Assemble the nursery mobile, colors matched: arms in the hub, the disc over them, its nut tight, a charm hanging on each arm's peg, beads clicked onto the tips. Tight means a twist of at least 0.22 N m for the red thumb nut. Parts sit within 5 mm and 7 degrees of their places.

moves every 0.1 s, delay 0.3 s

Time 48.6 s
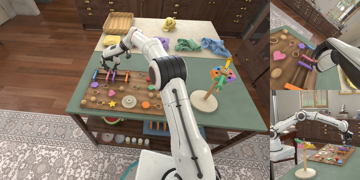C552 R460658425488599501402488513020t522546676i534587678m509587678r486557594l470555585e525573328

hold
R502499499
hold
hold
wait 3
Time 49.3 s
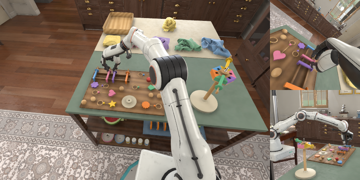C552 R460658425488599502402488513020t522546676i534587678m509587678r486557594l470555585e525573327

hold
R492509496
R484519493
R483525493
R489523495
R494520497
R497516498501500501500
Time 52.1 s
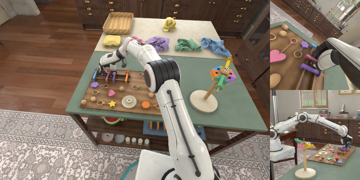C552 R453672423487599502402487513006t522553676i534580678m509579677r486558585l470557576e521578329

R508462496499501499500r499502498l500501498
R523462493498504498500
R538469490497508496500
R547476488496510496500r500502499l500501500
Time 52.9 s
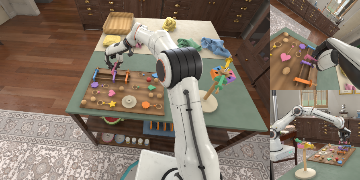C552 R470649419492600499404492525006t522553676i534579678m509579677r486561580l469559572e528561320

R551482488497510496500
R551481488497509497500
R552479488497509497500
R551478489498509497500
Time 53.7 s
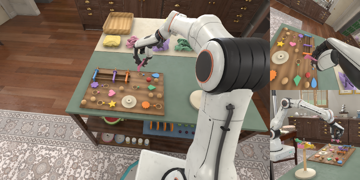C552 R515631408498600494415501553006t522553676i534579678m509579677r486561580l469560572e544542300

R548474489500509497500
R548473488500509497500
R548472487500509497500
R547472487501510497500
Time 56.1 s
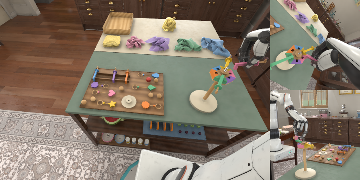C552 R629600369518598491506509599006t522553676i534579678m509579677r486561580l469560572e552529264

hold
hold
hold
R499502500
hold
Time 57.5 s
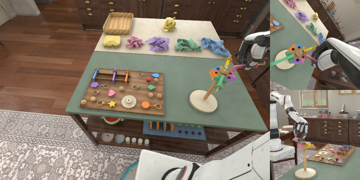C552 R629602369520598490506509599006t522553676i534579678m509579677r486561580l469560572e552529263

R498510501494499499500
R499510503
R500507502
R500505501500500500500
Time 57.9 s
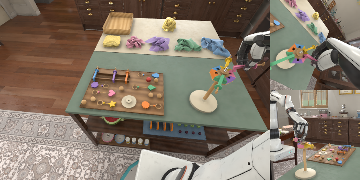C552 R629603369520597488506512599006t522553676i534580678m509579678r486561580l469560572e553529264

R499505501
R499504501
R498503502
R498503502501500501500
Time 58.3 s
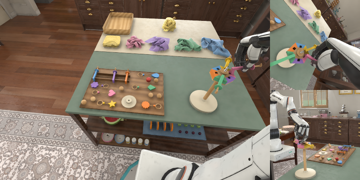C552 R629606370520597485505514599006t522553676i534580678m509579678r486561580l469560572e554530266

R498503501503500502500
R500504497506501504500
R502505495508501507500
R504508493510501509500
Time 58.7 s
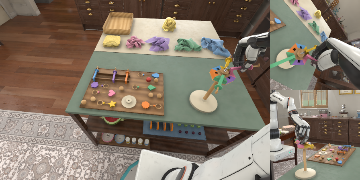C552 R629607371520597486505513599006t521553676i534579678m509580678r486561580l469560572e554530267

R505510492511501510500
R503507494508501506500
R501503497503501502500
hold
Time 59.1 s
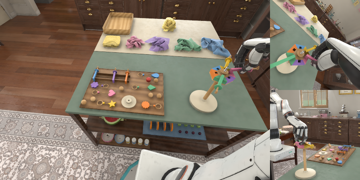C552 R629610370509600498506501600006t521553676i534579678m509580678r486561580l469560572e554530265

hold
R499503499501500499500
R499506498502500499500
R499507498503500499500
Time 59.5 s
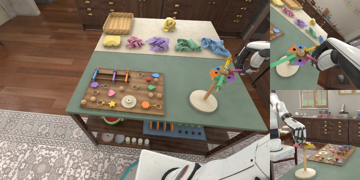C552 R630611369506600503507497600006t522553676i534580678m509579678r486561580l469560572e555530264

R499507498
R499505498502500500500
R499503499501500500500
R499501499
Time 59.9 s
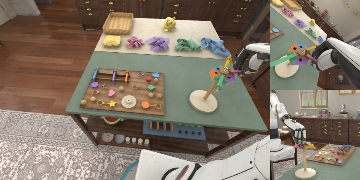C552 R630613369507600506506494600006t522553676i534580678m509579678r486561580l469560572e554529263

hold
Rt504527490i497487495m499486493
Rt501509497i499496498m500495498
Rt500499500i500501500m500501500
Rt500499500i500501500m500501500
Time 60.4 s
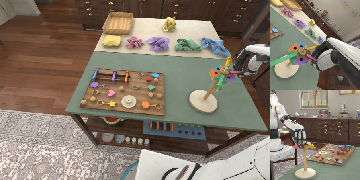C552 R630614369507600507507493600006t522553676i533580678m509579678r486561580l469560572e554529263

Rt500499500i500502500m500502500
Rt500499500i500502500m500502500
Rt500495500i500506500m500507500r500499502l500499502
Rt500495500r500500505l500500504
Rm500504500r500497508l501498505
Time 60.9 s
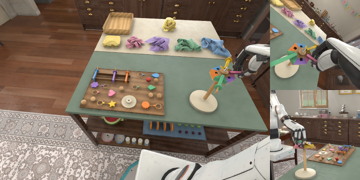C552 R630614369507600507506493600011t521550676i533582678m509582678r486561580l469560572e554529263

Rr500499504l502497508
R500498499r500496506l501497506
R500485499r500497505l501498504
R500472499r500498504l500500503
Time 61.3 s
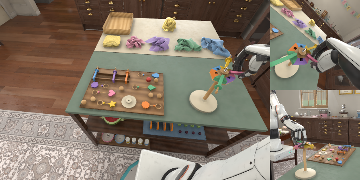C552 R629614369507600507506493600022t521545676i533588678m509588678r486560585l469559576e554529263

R499466499r500501502l501500502
R499470500r500501502
R499482500
hold
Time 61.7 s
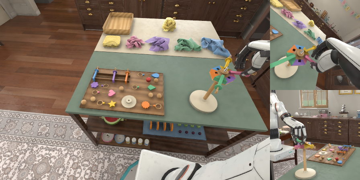C552 R630607369507600507506493600022t521545676i533588678m509588678r486556592l470555583e553529262

hold
R500501499
R498499500t500501500i500499500m500499499
R492490502500498500500t501503500m500498499
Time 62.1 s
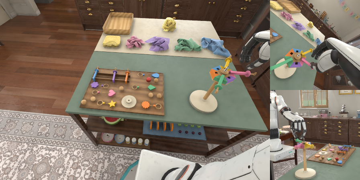C552 R630599369507600507507493600022t521545676i533588678m509588678r486557593l470556584e552529261

R482481505500494500500t500501500m500499500
R465485511500490501500t500502500i500499500m500499500
R450496517500486502500t500499500i500500501m500500501
R442506519500484501500
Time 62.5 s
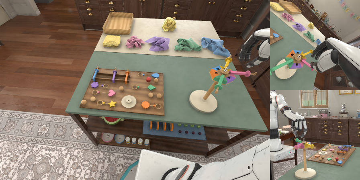C552 R627596370507600507504493600019t521547676i533587678m509587677r486557594l470556584e551529261

R441512519500483502500
R441516519500483502500i500500499
R443519520500483502500
R442521520501483503500
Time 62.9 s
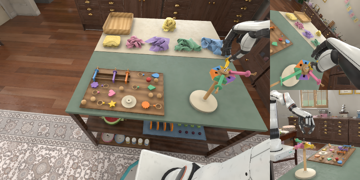C552 R606594377505600508483493598020t521546676i533587679m509587678r486557594l470556584e549529260

R444521519501484503500
R444522519501484502500
R444522519500484502500
R443523520500484503500
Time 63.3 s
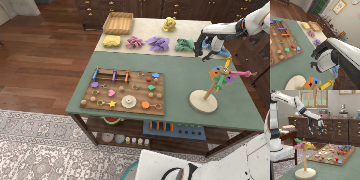C552 R581602387501600508459493591020t521546676i533587678m509587678r486557594l470556584e549529263

R444523520501484503500
R444523519501484502500
R445523519501484502500
R444524520501484503500
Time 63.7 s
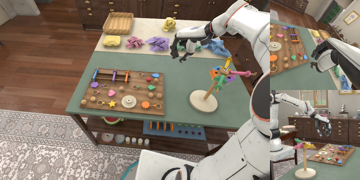C552 R559610395498600507441493580020t521546676i533587678m509587678r486557594l470556584e550530271

R445524519501485503500
R445524519501485502500
R445524519501485502500
R446525519501485502500
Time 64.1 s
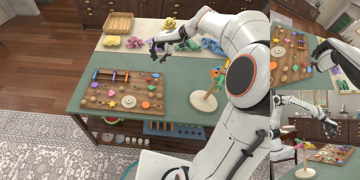C552 R532621405494600505421492561020t521546676i533587678m509587678r486557594l470556584e549534284

R445527519502485503500
R446528519502485503500
R446529518501485503500
R448531516501487502500
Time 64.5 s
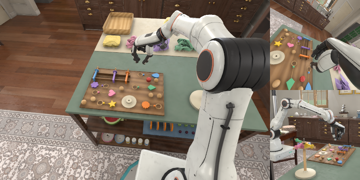C552 R508632414492600503409492541020t521546676i533587678m509587678r486557594l470556584e545542301

R451534514501488502500
R459533510502491502500
R468532507502494502500
R479525503502496502500
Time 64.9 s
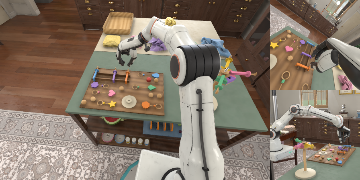C552 R487643421490599501403490523020t521546676i533587678m509587678r486557594l470556584e537557318

R488519501
R495509500
R499503499
hold
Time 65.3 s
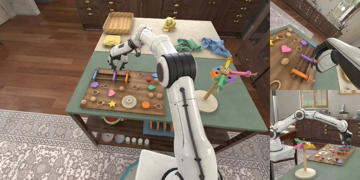C552 R472657424489599501401489511020t521546676i533587678m509587678r486557594l470556584e531570326

hold
hold
hold
R502499499
hold
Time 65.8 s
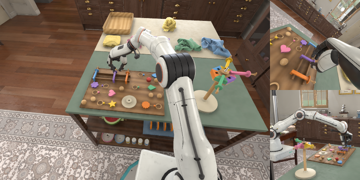C552 R471658425488599502401488511020t521546676i533587678m509587678r486557594l470556584e530570327

hold
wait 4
R493510495500498500500
R486519491500497500500
R485525491500497500500
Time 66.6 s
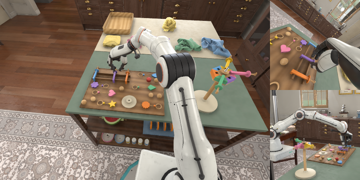C552 R471658425488599502401488511020t521546676i533587678m509587678r486557594l470556584e530570327

R489523494
R494521496500499501500
R497516498
R500509499
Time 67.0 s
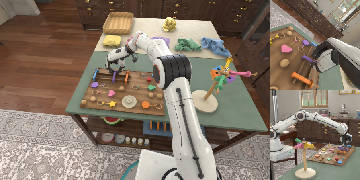C552 R467665422488599501401488508020t521546676i533587678m509587678r486557594l470556584e528573328

R500503499500500500500
R501499499
hold
Rt500502500i500498500m500496499
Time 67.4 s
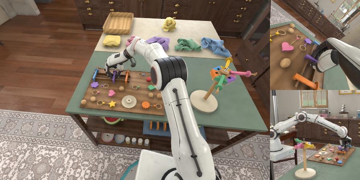C552 R464672422487599500401487507020t521546676i533587678m509587678r486557594l470556584e527576329

Rt500504500i500496500m500494499
hold
Rt500503500i500496500m500496500
Rt500503500i500496500m500496500
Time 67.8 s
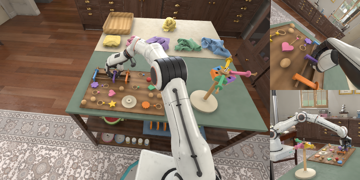C552 R465672422487599500401487507019t521546676i533587678m509586678r486557594l470556584e527576329

Rt500499500i500496500m500501500
Rt500501500i500500499m500499500
Rt501514496i499495498m499493497r500501498l500500498
Rt503529490i498489496m499487494r500500496l500500496
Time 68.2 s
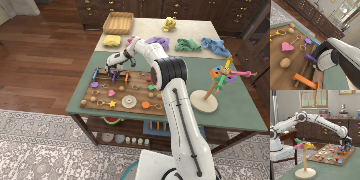C552 R465672422487599500401487507010t521550677i534581678m509580678r486557594l470556584e527576329

Rt504537484i497483493m499483491r500500496l501500496
Rt504535485r500500496l501501496
Rt504535485i496482493m499482491r500500496l501501496
Rm498482491r500501496
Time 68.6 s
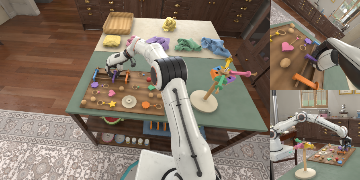C552 R465672422487599500401487507006t522552676i534581677m509579678r486557590l470556581e527576329

Rr500501496l500501497
Rr499501496l500501497
R501499499
R501493499r499501497l500501497
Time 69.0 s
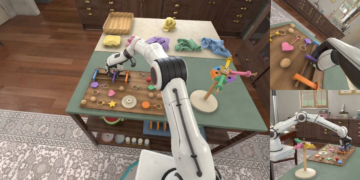C552 R465672422487599500401487507006t522553676i533580677m509579677r486557585l470557577e527576329

R501484499
R501472498r500502498l500501498
R504465498500501500500
R518464495499505498500
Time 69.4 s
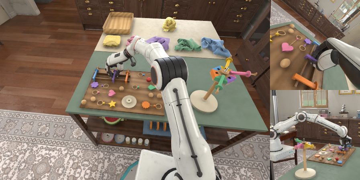C552 R465670422487599500401487507006t522553676i533580677m508579677r486558581l469558573e527575329

R532467491497509497500r500502499
R542472489496511497500
R546479488495512497500
R548484487495513496500
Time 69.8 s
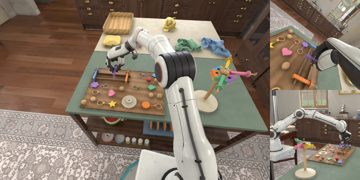C552 R470655420489599500401489513006t522553676i533580677m508579677r486560580l469559572e529568325

R548486487495513495500
R548487487495513495500
R549488486495513495500
R549489485495513496500
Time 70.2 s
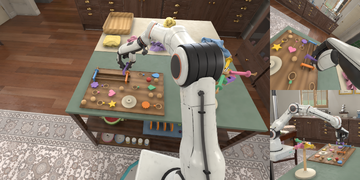C552 R490646415493600496405495532006t522553676i533580677m508579677r486561579l469559572e536554315

R548489485495513496500
R546491485495512495500
R542492486495511495500
R533495489496509496500
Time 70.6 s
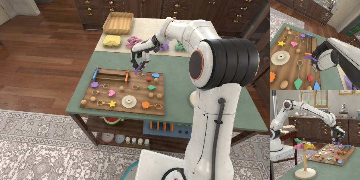C552 R511640409497599490414502550006t522552676i533580677m508579677r486561579l469559572e543545305

R524496492497507497500
R513499495
hold
hold
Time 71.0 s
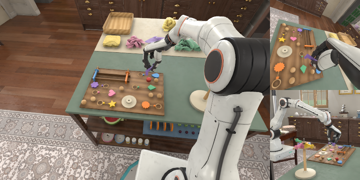C552 R527637403499599485423509563006t522552676i533580677m508579677r486561579l469559572e547540298

R500500499t503535484
hold
B500506500
B500517500
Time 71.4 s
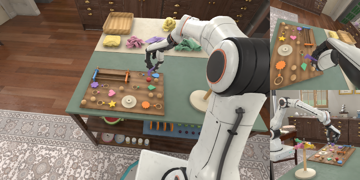C552 R529637402500599484424511564006t522553676i533580677m508579677r486561579l469559572e548540297

B500529500
B500540501
B500549501
B500556500
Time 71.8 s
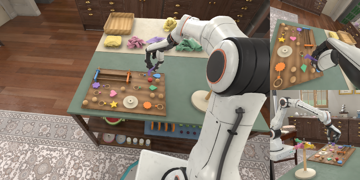C552 R529637403500599484424510564006t521553676i533580677m508579677r486561579l469559572e549540297

B500561500
B500564501
B500564501
B500562500
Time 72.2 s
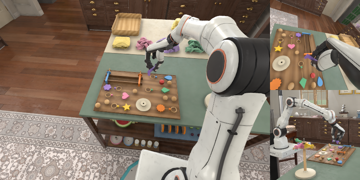C552 R529637403500599484424511564006t521553676i533580677m508579677r486561579l469559572e551540296

B500559500
B500552501
B500544501
B500534500
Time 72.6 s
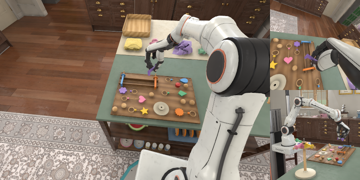C552 R529637402501599484424511564006t521553676i533580677m508579677r486561579l469559572e551540296

B500522499
B499510500
hold
hold
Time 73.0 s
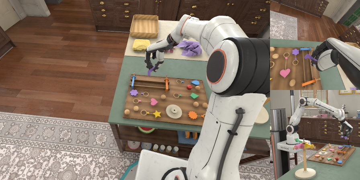C552 R529637402501599484424511564006t521553676i533580677m508579677r486561579l469559572e549540296

hold
hold
hold
Rt503534485
